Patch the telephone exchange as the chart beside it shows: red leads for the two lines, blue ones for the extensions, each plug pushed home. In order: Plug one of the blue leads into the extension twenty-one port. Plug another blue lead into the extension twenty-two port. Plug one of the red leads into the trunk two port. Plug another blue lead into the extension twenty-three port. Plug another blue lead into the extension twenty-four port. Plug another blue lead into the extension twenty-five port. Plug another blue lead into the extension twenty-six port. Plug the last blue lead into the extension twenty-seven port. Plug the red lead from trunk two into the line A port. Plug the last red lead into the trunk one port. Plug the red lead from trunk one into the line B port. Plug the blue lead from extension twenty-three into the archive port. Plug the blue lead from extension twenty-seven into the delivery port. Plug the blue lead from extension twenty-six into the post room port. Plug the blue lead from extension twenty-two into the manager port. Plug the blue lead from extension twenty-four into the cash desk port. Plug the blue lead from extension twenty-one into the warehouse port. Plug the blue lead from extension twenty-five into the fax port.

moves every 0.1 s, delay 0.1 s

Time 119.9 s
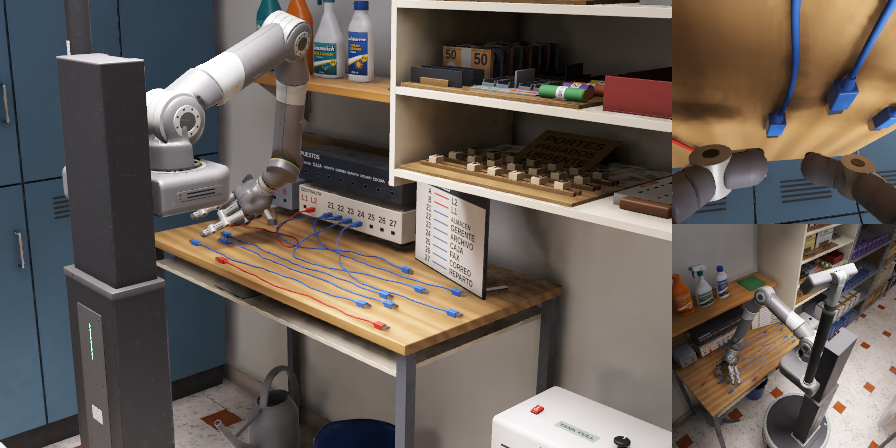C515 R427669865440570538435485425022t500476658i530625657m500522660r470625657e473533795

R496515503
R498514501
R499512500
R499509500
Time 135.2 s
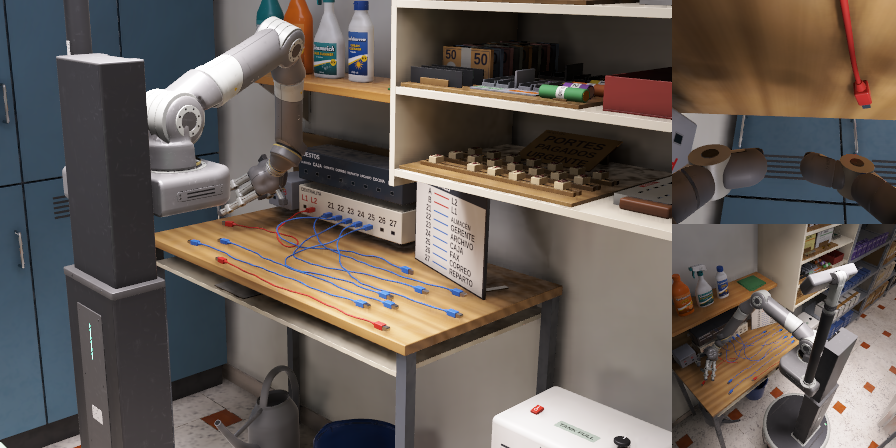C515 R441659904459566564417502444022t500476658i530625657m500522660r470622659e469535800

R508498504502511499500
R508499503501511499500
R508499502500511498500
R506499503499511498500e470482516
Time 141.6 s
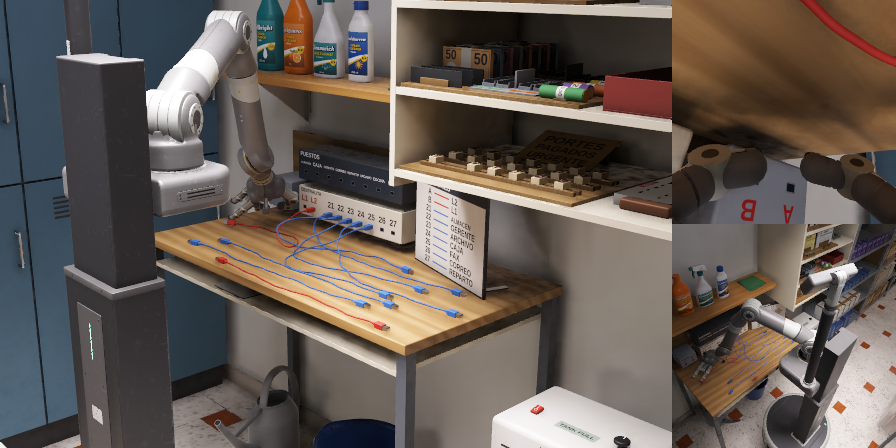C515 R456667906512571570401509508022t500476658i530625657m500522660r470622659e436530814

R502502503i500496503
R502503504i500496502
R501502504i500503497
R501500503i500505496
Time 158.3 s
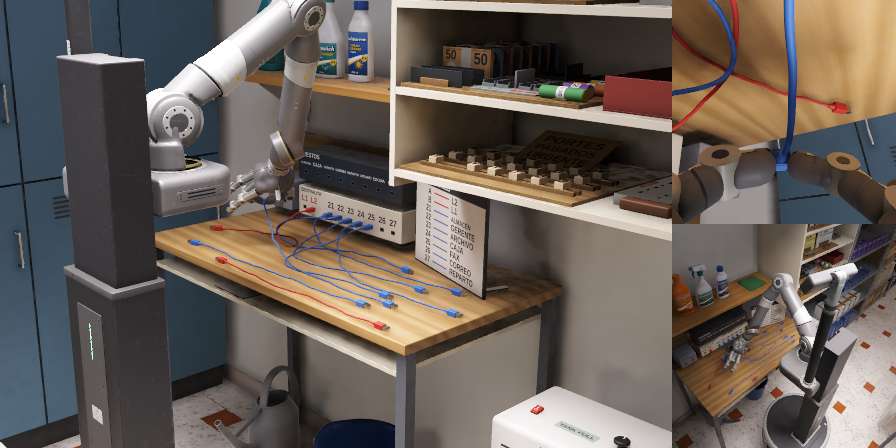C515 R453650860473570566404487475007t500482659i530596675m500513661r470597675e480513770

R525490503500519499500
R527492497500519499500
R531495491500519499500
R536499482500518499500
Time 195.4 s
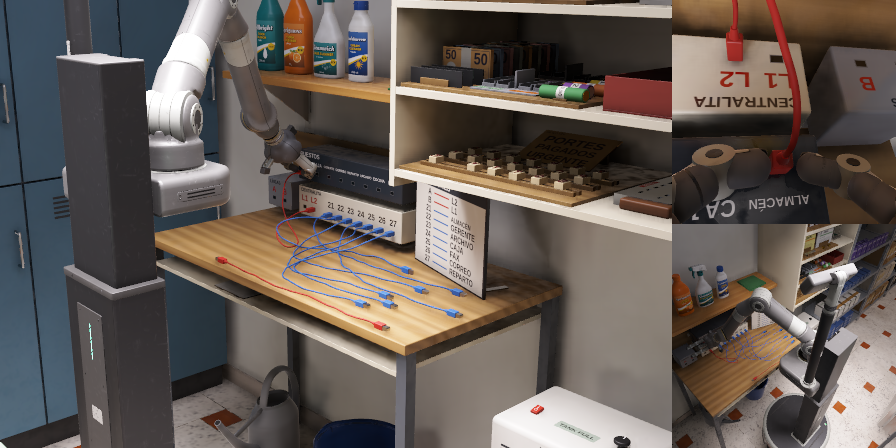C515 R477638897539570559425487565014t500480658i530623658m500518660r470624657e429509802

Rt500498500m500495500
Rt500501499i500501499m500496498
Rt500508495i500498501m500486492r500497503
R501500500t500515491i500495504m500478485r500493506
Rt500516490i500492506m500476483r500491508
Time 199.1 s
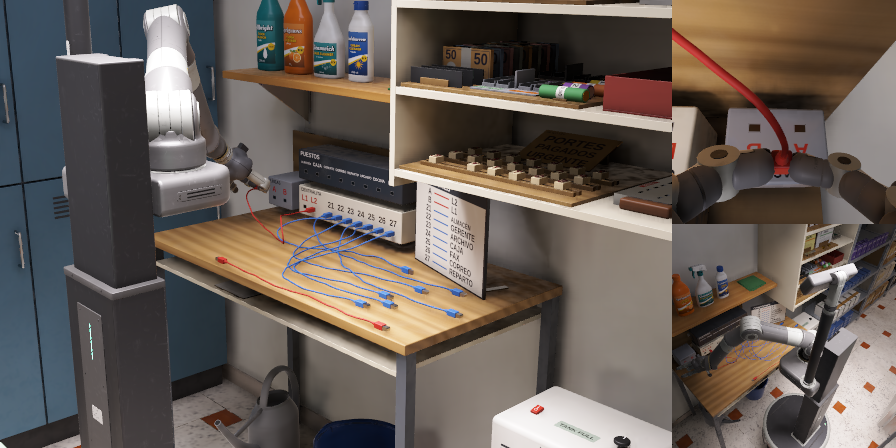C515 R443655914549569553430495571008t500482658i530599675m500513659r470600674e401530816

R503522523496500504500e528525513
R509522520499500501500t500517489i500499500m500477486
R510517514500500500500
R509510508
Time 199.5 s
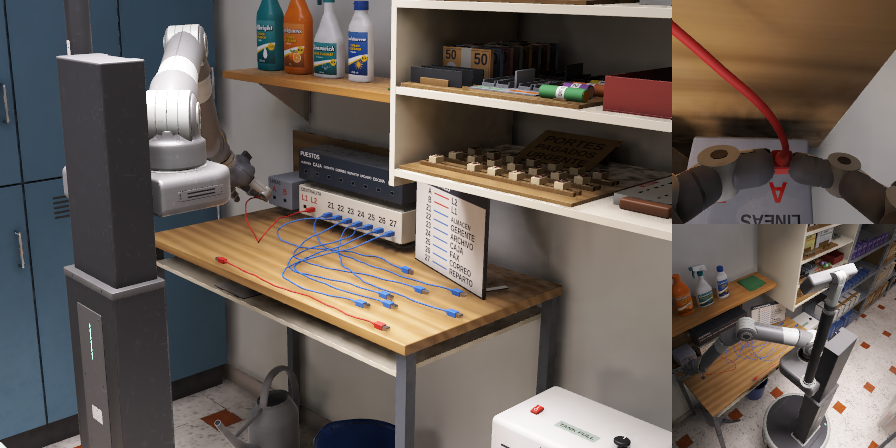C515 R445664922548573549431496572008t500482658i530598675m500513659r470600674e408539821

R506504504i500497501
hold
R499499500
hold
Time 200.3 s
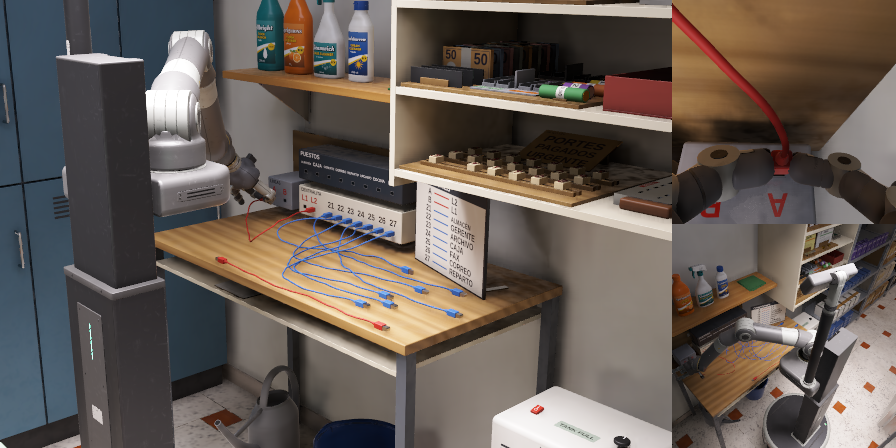C515 R448665924547573550430495571008t500482658i530595676m500513659r470600674e411543822

R505500504
R505500504501500500500
R505500503
R503499502
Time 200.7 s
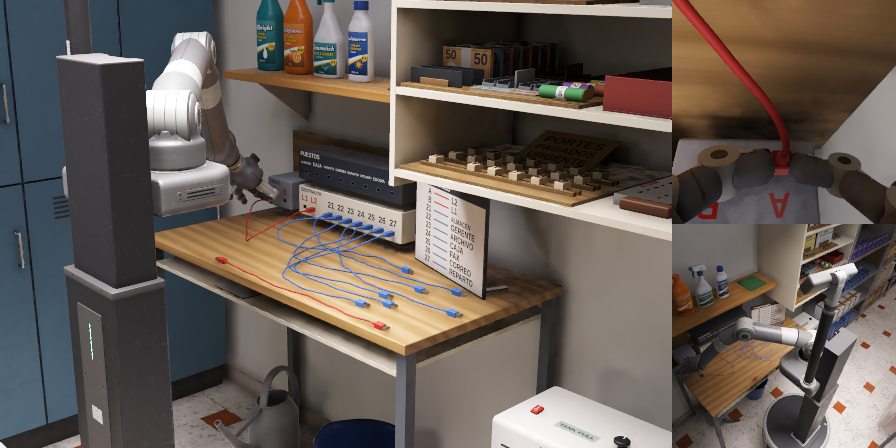C515 R449665926546573551430495571008t500482658i530595676m500513659r470600674e413544822

hold
hold
R504499503
R507499505
R508500506
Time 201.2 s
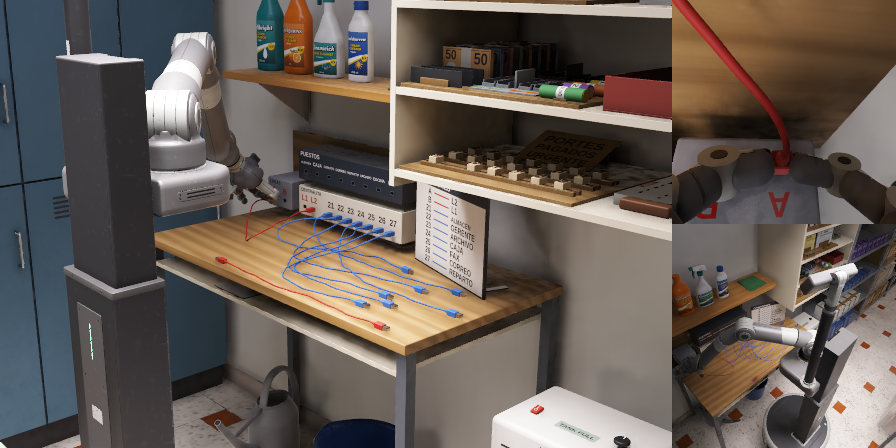C515 R450665926546572551430495571008t500482658i530595676m500513659r470600674e414544822

R508500506
R509500507
R510500508
hold
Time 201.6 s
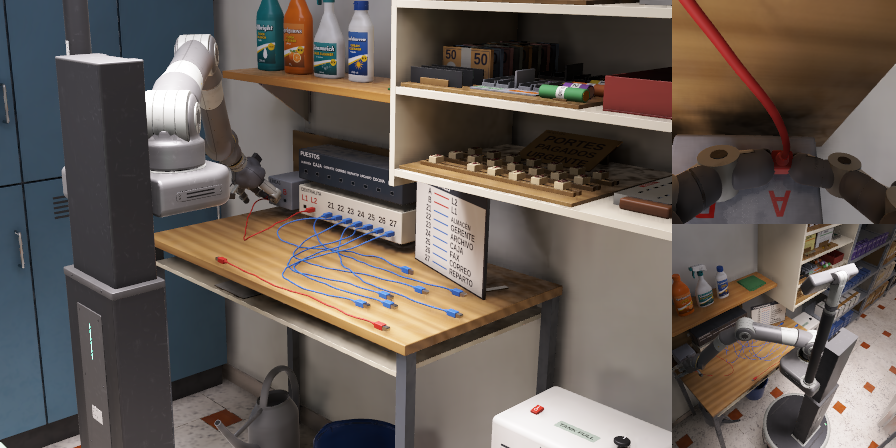C515 R451665928546573551430495571008t500482657i530595676m500513659r470600674e415545823

R507499505t500517490m500475484
hold
hold
R505499503t500509495m500486493
R503499501t500501500m500499500
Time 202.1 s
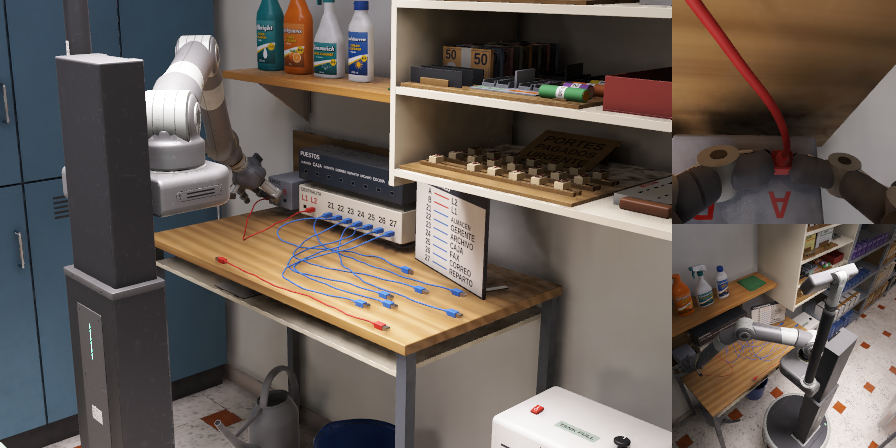C515 R451665928546572551430495571008t500481657i530595676m500513659r470600674e415546823

R502499500t500498500m500501500
R502499500t500497500m500502500
R501500499t500496500m500502500
R498499497t500495500i500508496m500505500r500507496
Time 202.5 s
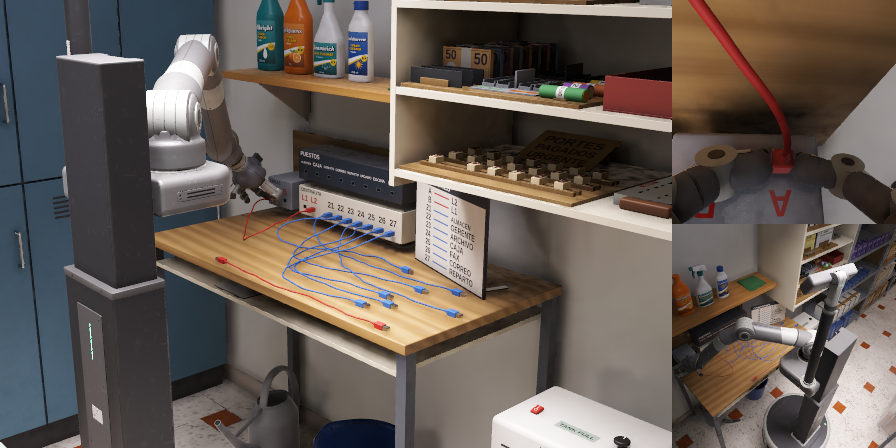C515 R452665928546572551430495571014t500479657i530595676m500516659r470600674e415545822

R491493492t500498500i500519490m500506500r500513491
R485485486i500520488m500505500r500514491
R483479475500501500500i500516489m500502501r500513490e480468489
R487478464500503501500r500513490e478463485
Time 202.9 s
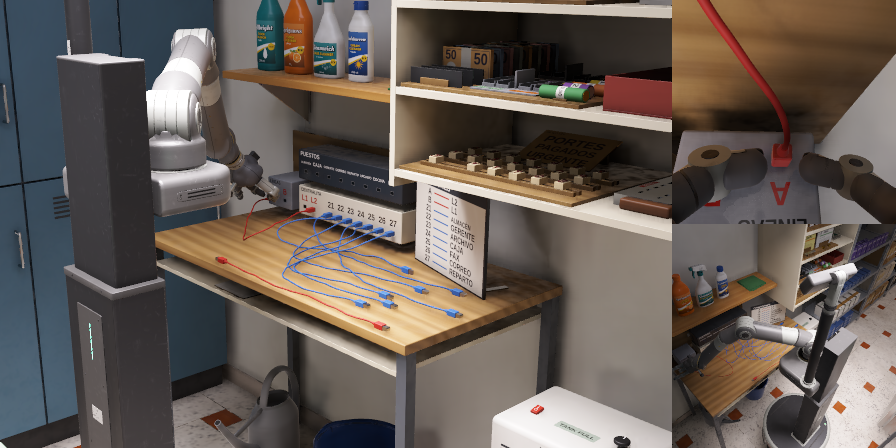C515 R447661923546572552430494571022t500476657i530614666m500522659r470613666e410536820

R499482457501506503500i500507494
R513488452500508504500r500506495
R523494451499509505500
R525496451499510506500i500506495r500501499
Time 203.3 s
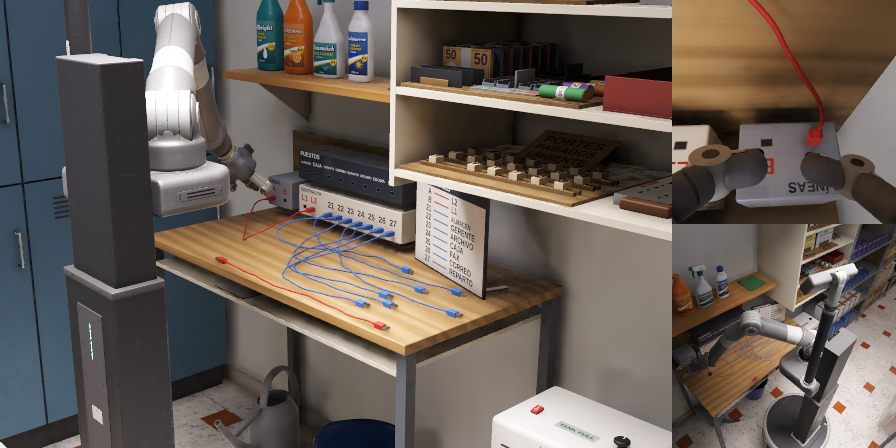C515 R447654906547574549435491575022t500476657i530614666m500522660r470623658e405524814

R526497451499510507500r500501499
R525497451499510507500
R525497451499510507500i500506495
R525497451499510506500
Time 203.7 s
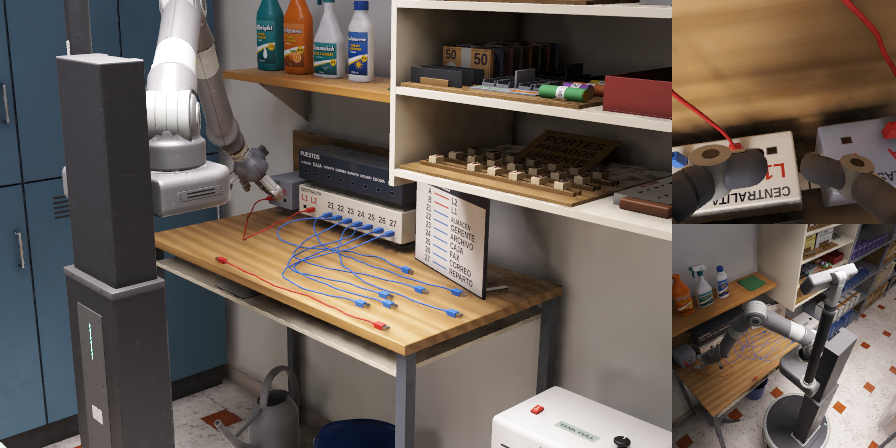C515 R459652883545579541449485585022t500476657i530616664m500522660r470624657e413511806

R525497451500510505500
R525498451501510504500i500505496
R525498452502510503500i500505496
R524498452502510502500i500505496e530486482
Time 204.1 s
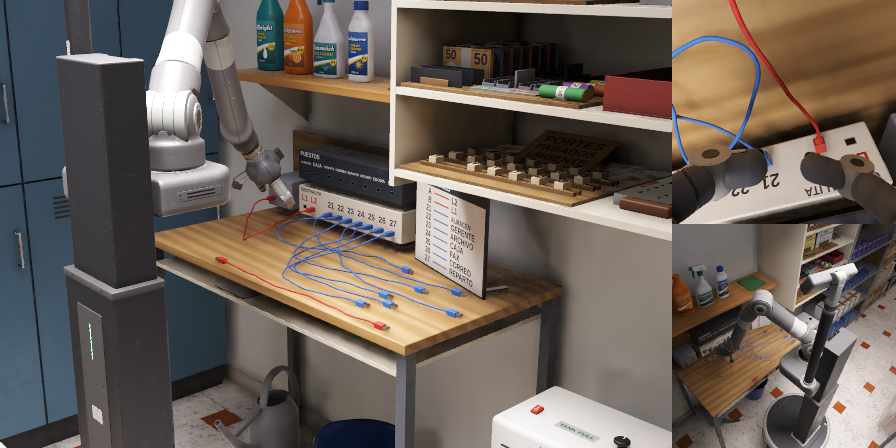C515 R470651861545582536463480591022t500476657i530620661m500522660r470624657e425503798

R523497452503511502500i500503497
R523497451504512502500
R522498451505515503500i500502498
R521499452506519503500
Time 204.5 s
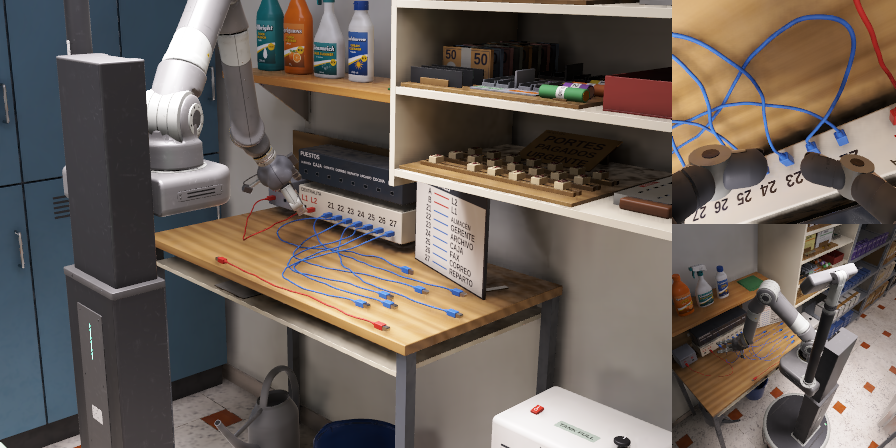C515 R479650842548581533478475594022t500476657i530623658m500522660r470624657e434499792

R520500451507524503500
R519500451509527503500
R517501451511531503500
R516503452512534503500e517501491
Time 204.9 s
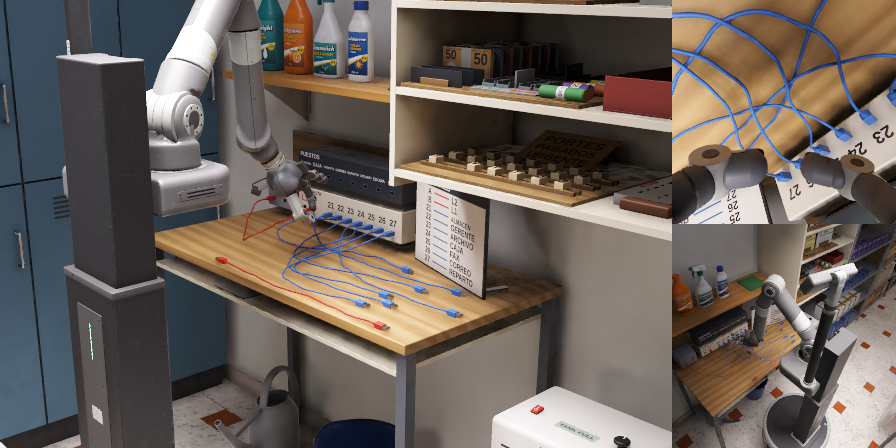C515 R488649821554580525512463592022t500476657i530625657m500522660r470624657e442497785

R515503455513535502500
R513504458514536501500
R511504461514536500500
R511504464514535499500
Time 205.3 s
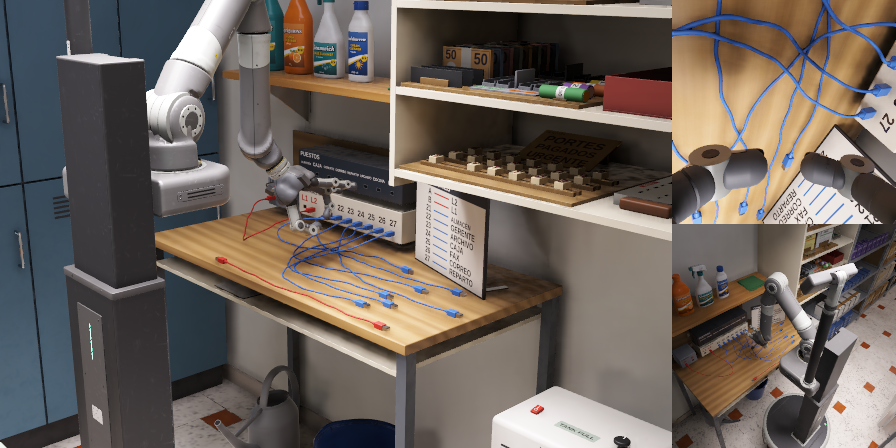C515 R496651798561579509561446558022t500476657i530625657m500522660r470624657e451498782

R511504464514535498500
R510504464514535497500
R510504463514535496500e514508499
R510504463514535495500e515507497
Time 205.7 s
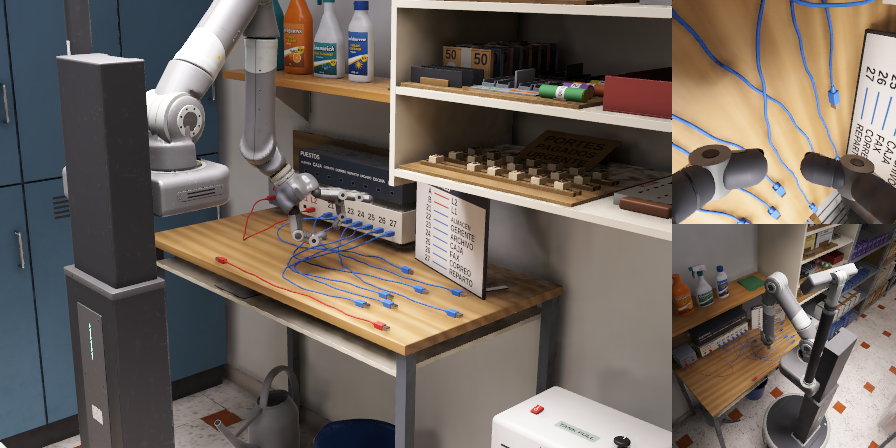C515 R501652782564577493577437505022t500476657i530625657m500522660r470624657e456501781

R510504462514535494500e514507497
R509503462514535493500e513507497
R509502462514535492500e513506496
R509503462513535491500e514506495
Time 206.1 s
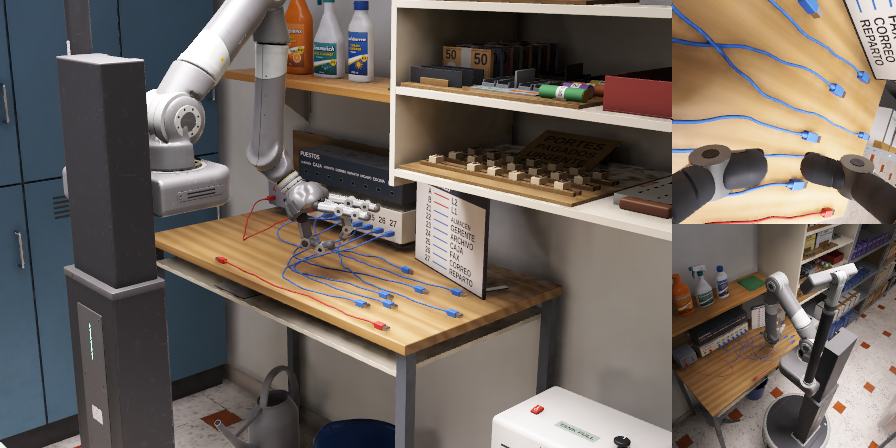C515 R505654764562575475559435452022t500476657i530625657m500522660r470624657e463504779

R510503462513534490500
R510503463512534490500
R510503463512534489500
R510504463511534488500
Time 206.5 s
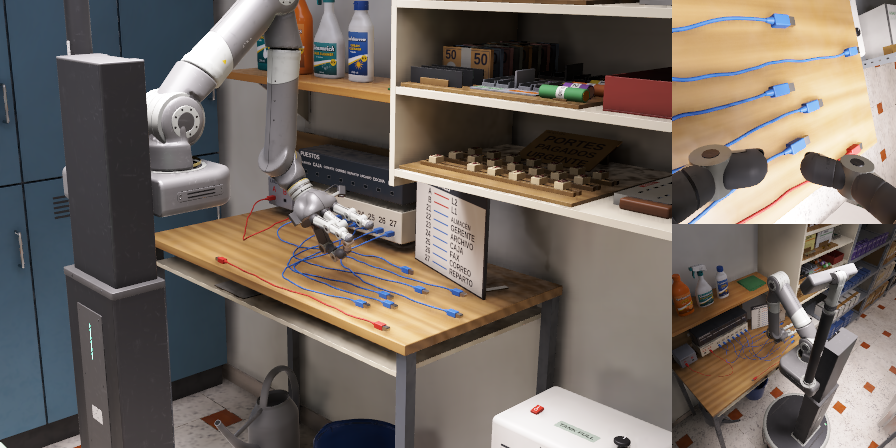C515 R509655747555573459514443419022t500476657i530625657m500522660r470624657e469506776

R511503462510534487500
R511503462510534487500e517507487
R511504462510534486500e518507485
R512505460509534485500e517509486
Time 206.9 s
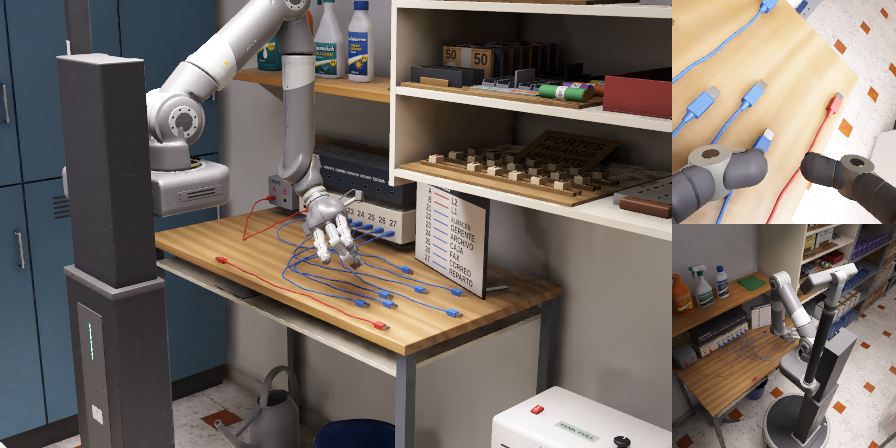C515 R513656732545571446466458416022t500476657i530625657m500522660r470624657e474509772

R513509457507532486500e520513486
R513513455506529487500
R512517458505522490500
R511519463502513494500
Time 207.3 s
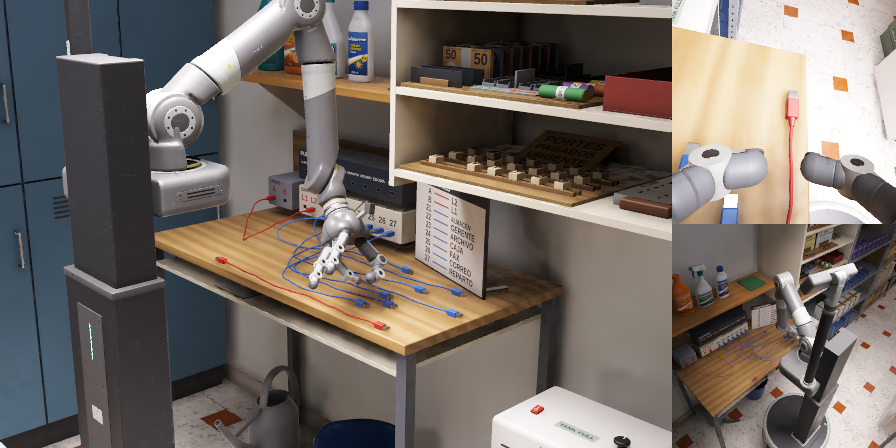C515 R519661713531570436422480441022t500476657i530625657m500522660r470624657e483515766

R508516473501506497500
R505512483
R502506491
hold
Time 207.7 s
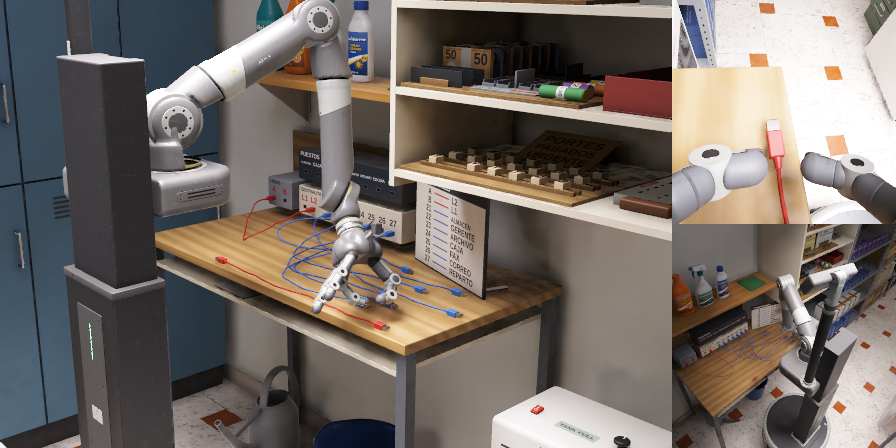C515 R523668701526570434414486451022t500476657i530625657m500522660r470624657e491522762

hold
hold
hold
hold
hold
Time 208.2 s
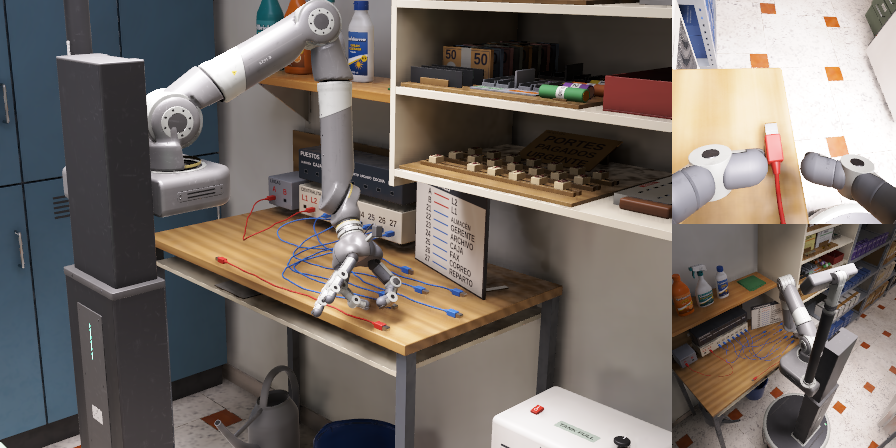C515 R523668700527570434414486451022t500476657i530625657m500522660r470624657e491523762

R500500501
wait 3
R501507497500498500500
R502514495500496500500e509513497
R502515495e509515498
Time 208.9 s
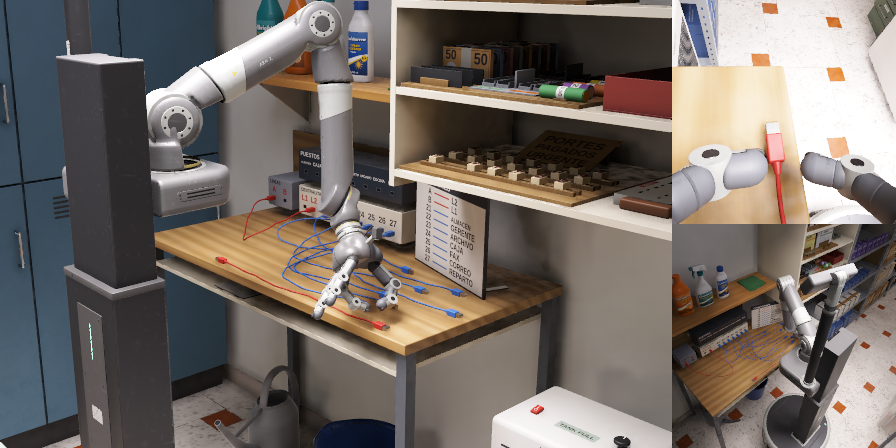C515 R523670699528570434415486449022t500476657i530625657m500522660r470624657e492524762

R501514497500498500500e508514499
R500512499e506512499
R500509500
R500505500
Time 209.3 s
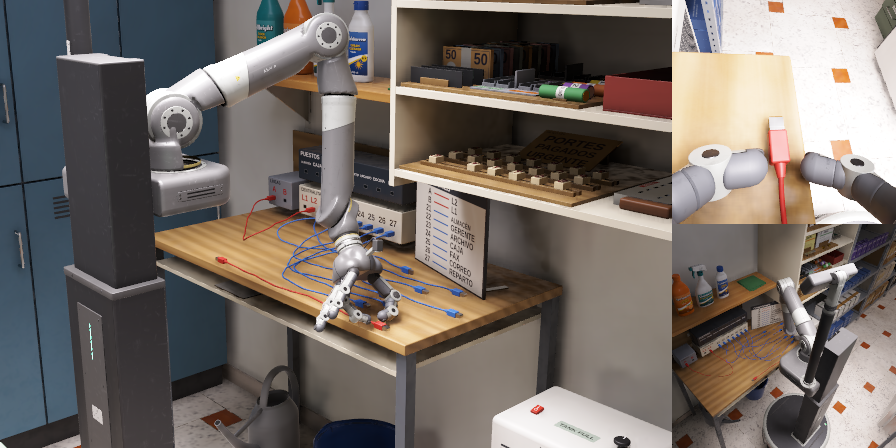C515 R524676698530570435416486447022t500476657i530625657m500522660r470624657e495530761

hold
hold
Rt500503501m500496500
Rt500504501m500495500
Rm500495500
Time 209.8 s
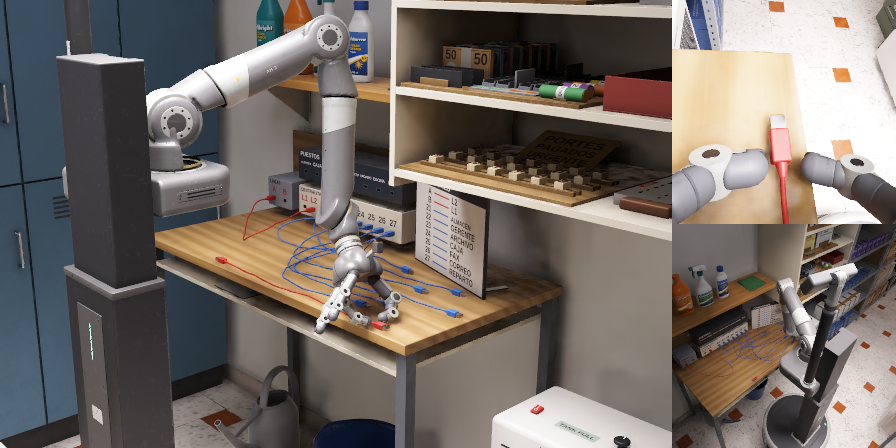C515 R524677698530570435416486447021t500477657i530625657m500521660r470624657e496532761

Rt500504500m500495500
Rt500503500m500495500
Rt500503500m500495500
Rt500499500m500499500
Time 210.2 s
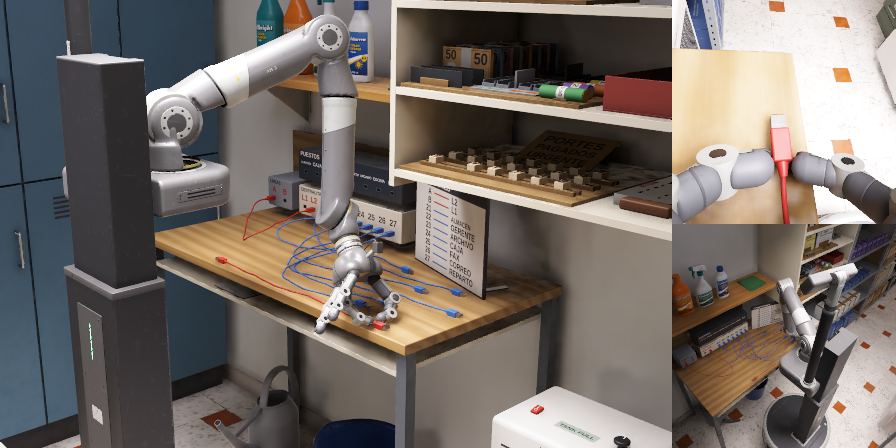C515 R524677699530570435416486447010t500481658i530625657m500515661r470624657e496531761

Rt500502498i500498502m500495497r500498502
Ri500495504r500495504
Rt500503498i500494505m500494497r500494505
Rt500503499i500494505r500494505
Rt500504499i500492506r500493506
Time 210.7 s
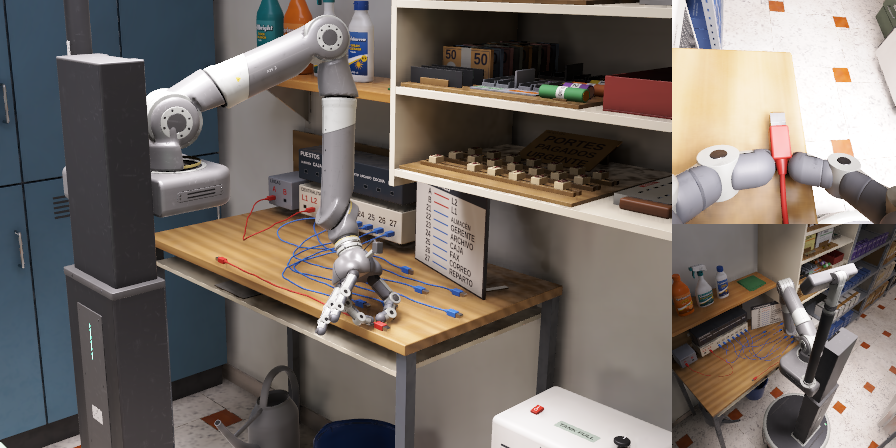C515 R523677698530570435416486447008t500481657i530620660m500513660r470620660e496532761

Ri500492506m500494497r500492506
R500498500t500505498i500492506m500493497r500492506
R499489502500498500500i500492505m500492496r500494504
R498480505500496499500t500506497i500492505m500491496r500493504
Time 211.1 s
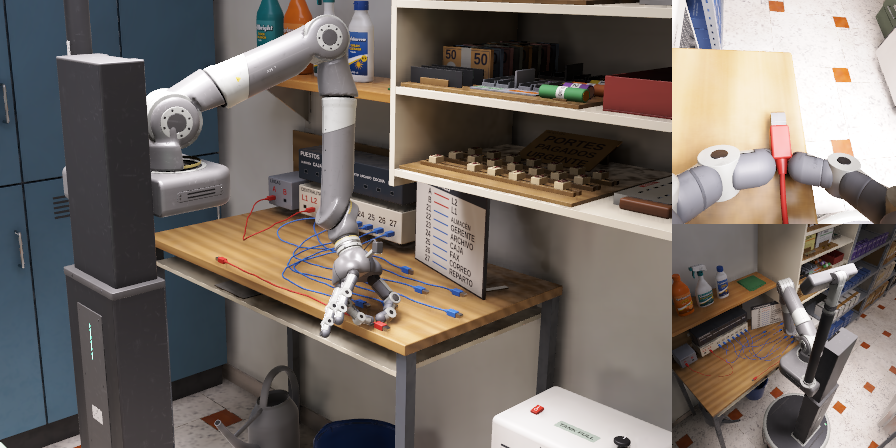C515 R523676699530570435417486446008t500482658i530611668m500513660r470611668e495530761

R495480512500491499500i500492505r500494504
R493485520500486500500i500492504r500493504
R493488529501483500500i500494503m500490495r500493504
R494488537502482500500i500495502r500496502
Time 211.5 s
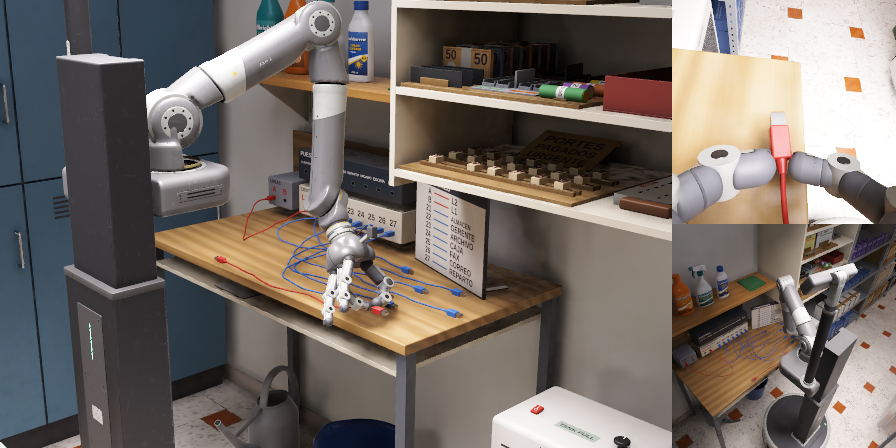C515 R522669704538570440424487436008t500482658i530603673m500513660r470605672e491523763

R496487543502483501500t500508496i500495502m500488494r500497502e485481506
R498485547502484503500t500509495m500487493r500497501
R499482547503484504500m500486492r500498501
R499479546503485504500t500511494i500500501m500484491
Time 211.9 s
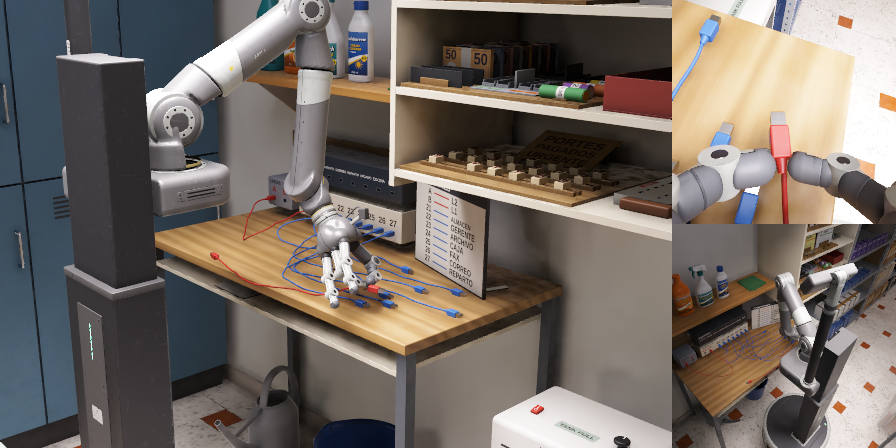C515 R520663723551573454444487418008t500482658i530596675m500513660r470600675e483514766

R500475544503486504500i500502499r500499500
R500473543503487505500m500483490r500500499
R500472543503487506500t500512493
R500471543503487506500m500481489r500499500
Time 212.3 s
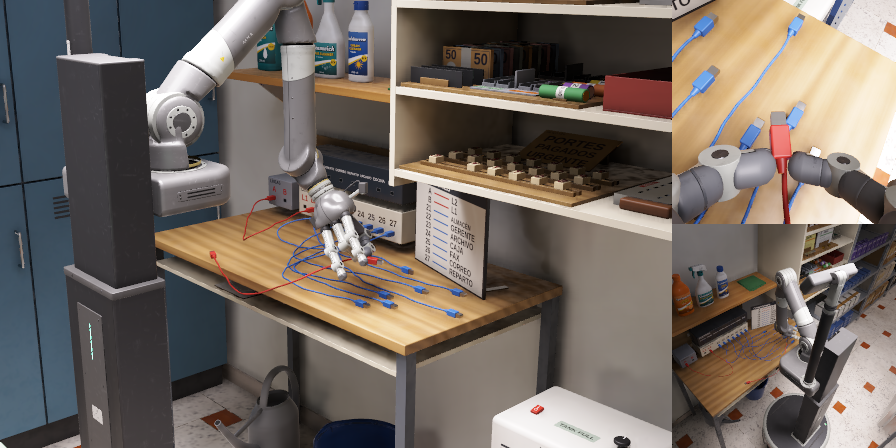C515 R519651745554579471467488406007t500482658i530597675m500513660r470597675e466497765

R500472543503487506500t500513492i500499500
R498474544502487506500
R496477546501487506500i500498501m500481488r500498501
R493481547501488505500t500512493m500483490r500498501
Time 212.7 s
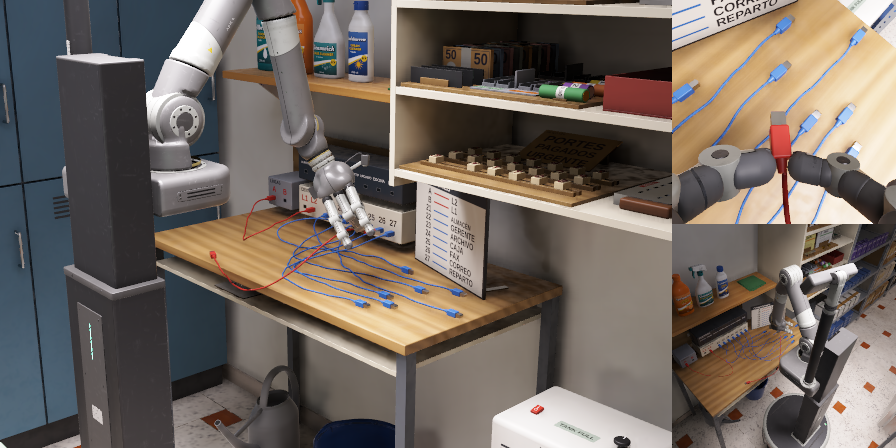C515 R518639765552584484487489401007t500482658i530596675m500513661r470597675e451487762

R490486548501489504500m500481489
R487490548501489504500t500509494i500498501m500486492r500498501
R484493548501489503500t500506496m500490495r500498501
R482496548501490502500t500507496
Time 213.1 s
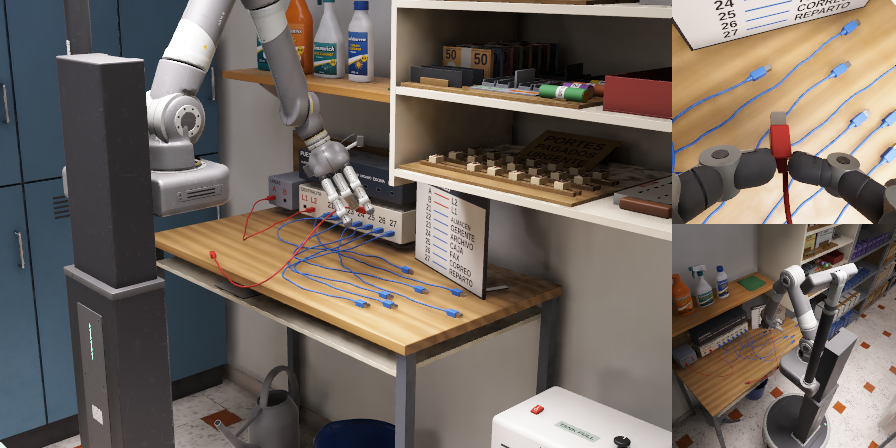C515 R514634784549587492503489401007t500482658i530595676m500513661r470595676e445485763

R480500548500491500500
R479504547500491499500
R478506546501492498500e497508518
R477507545502493497500
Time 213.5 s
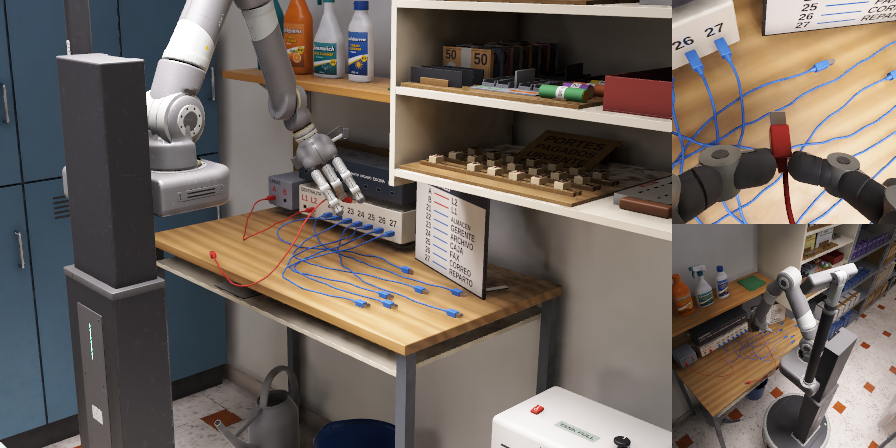C515 R505633805549587499517490402007t500482658i530594676m500513661r470594676e442486768

R476508544502493496500
R475509545502492496500
R475509545502492495500
R476508545502492494500
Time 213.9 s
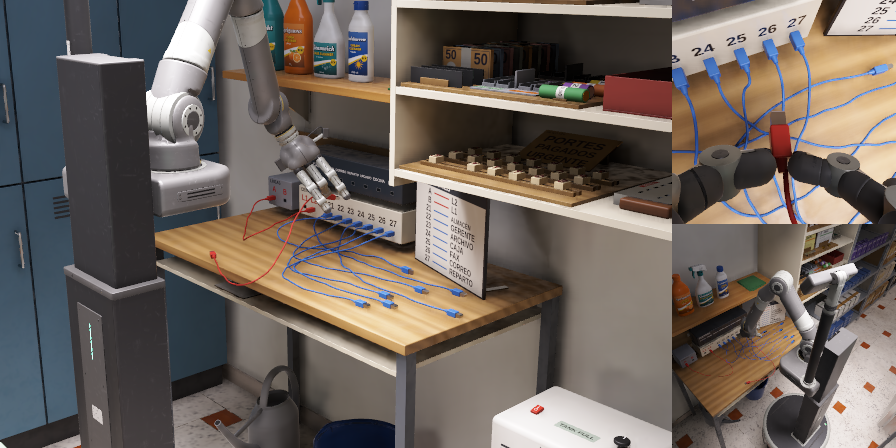C515 R494637825553585507527491404007t500482658i530594676m500513661r470594676e440491778

R476508545503492494500i500501500m500489494r500501500
R475509545503493494500
R476509545503493494500
R476508545503492494500t500508495m500488493
